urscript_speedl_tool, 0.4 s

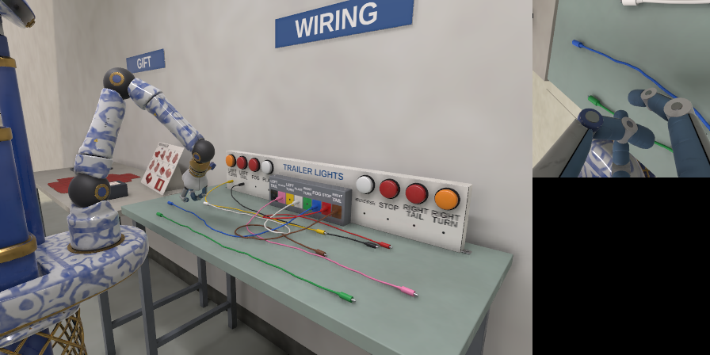R -291 336 1176, -34 76 56, 39 65 -65, 24, tips 0 26 111, 15 9 147, -15 8 146. Base. Camera 426, 0 22 98, 100 1 0

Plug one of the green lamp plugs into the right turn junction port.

speedl(in_tool([-0.147, -0.028, 0.076, 0.04, -0.41, -0.51]), a=5)
rq_move(211)
set_thumb([0.000, 0.000, 0.000])
set_index([0.000, 0.000, 0.000])
set_middle([0.000, 0.000, 0.000])
set_base([0.000, 0.000, 0.000])
